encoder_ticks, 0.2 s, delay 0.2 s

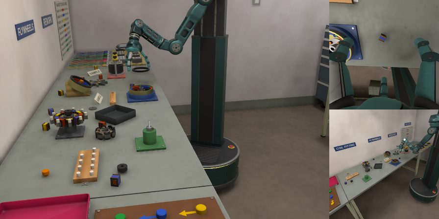R joints 58 26 103 36 -103 136, 366 -341 918, 1 0 -100, -100 -5 -1, 148, tips 0 -84 152, 73 42 152, -73 42 152. Torso joints 671. Base. Camera 2051 518 1321, -87 -35 -34, -36 93 -2
2709,2340,3218,2453,874,3592,148,0,-84,152,73,42,152,-73,42,152,671,0,0,2048

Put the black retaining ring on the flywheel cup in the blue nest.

2829,2364,3246,2413,865,3673,148,0,-84,152,72,42,153,-73,41,153,671,0,0,2048
